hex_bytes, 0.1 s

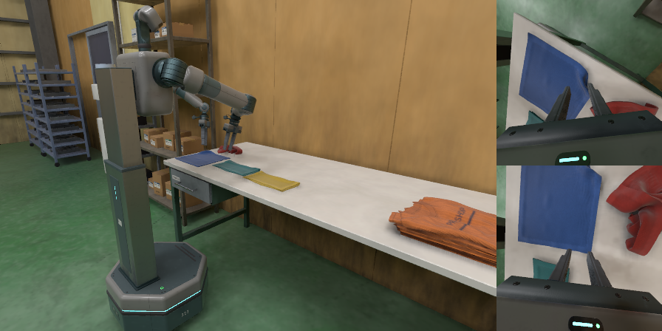R -144 479 1943, -27 96 -5, 69 23 69, 39. L -325 478 2095, -1 95 -30, 15 30 94, 43. Base. Camera 1356, 0 30 96, 100 1 0

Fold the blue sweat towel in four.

7FA7D77DC7DF7DE801A5E81C7D67DA7AF81489EA30800800800
